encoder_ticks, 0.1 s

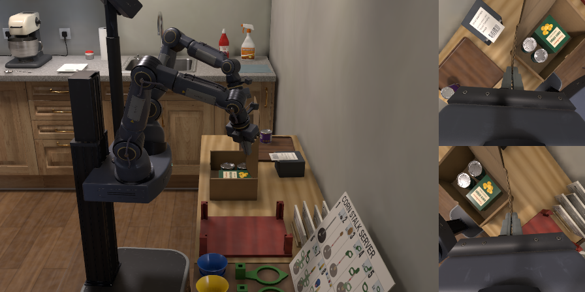R joints -4 19 -13 86 5 64 -70, 515 -256 235, 20 32 -93, 85 -53 0, 2. L joints 6 18 25 98 -18 53 -24, 486 116 234, 25 -28 -93, -75 -66 0, 2. Torso joints 476. Base. Camera 527 -1899 938, -6 92 -39, 100 7 0
2004,2262,1899,3023,2107,2778,1255,2,2112,2249,2331,3167,1840,2656,1770,2,476,0,0,2048

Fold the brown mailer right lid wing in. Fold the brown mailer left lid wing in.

1960,2225,1879,3083,2078,2719,1388,0,2053,2230,2301,3202,1796,2629,1938,0,476,0,0,2048
